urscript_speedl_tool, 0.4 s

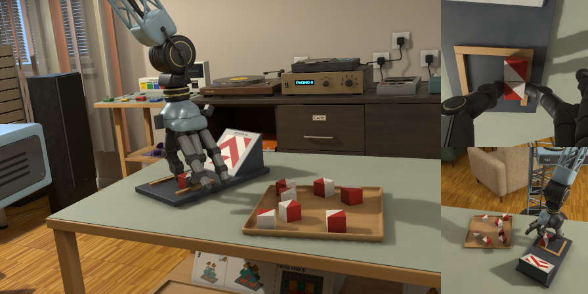R -108 330 1070, 1 100 -2, 66 -3 -75, 28, tips 0 -27 176, 30 102 173, 0 24 178, -30 111 168. Camera 380, -2 25 97, 100 9 0

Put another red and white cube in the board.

speedl(in_tool([0.000, -0.002, 0.000, 0.00, 0.00, 0.00]), a=5)
rq_move(214)
set_thumb([0.000, -0.017, 0.005])
set_index([0.000, 0.003, 0.000])
set_middle([0.000, 0.018, 0.007])
set_ring([0.000, 0.000, 0.000])
